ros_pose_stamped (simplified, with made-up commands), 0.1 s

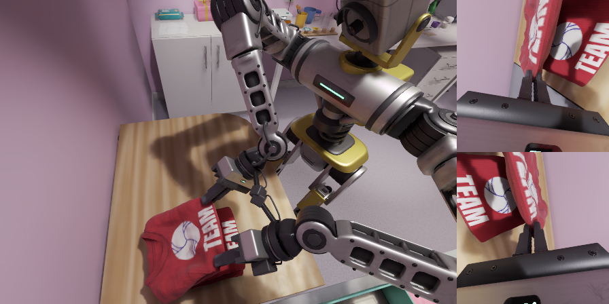R 489 6 965, 73 -12 -67, 63 -24 74, 6. L 538 139 963, 65 -34 -68, -64 24 -73, 6. Base. Camera 605 215 1455, -39 -49 -78, -82 57 5
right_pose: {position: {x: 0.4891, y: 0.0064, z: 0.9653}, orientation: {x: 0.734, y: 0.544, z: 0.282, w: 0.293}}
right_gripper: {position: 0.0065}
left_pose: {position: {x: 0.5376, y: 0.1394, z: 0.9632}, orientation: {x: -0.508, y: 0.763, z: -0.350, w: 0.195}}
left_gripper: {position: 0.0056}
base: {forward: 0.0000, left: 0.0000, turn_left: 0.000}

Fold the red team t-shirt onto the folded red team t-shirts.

right_pose: {position: {x: 0.4761, y: 0.0107, z: 0.9506}, orientation: {x: 0.731, y: 0.543, z: 0.285, w: 0.298}}
right_gripper: {position: 0.0049}
left_pose: {position: {x: 0.5247, y: 0.1435, z: 0.9492}, orientation: {x: -0.506, y: 0.760, z: -0.356, w: 0.200}}
left_gripper: {position: 0.0049}
base: {forward: -0.0001, left: 0.0000, turn_left: 0.000}
